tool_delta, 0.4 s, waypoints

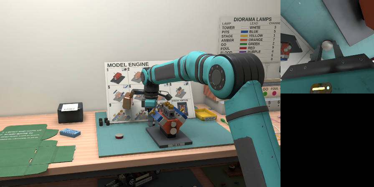R 48 450 1217, 0 100 0, -16 0 -99, 34. Camera 473, 0 24 97, 100 1 0

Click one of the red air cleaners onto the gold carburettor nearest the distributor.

R500500489500500500491
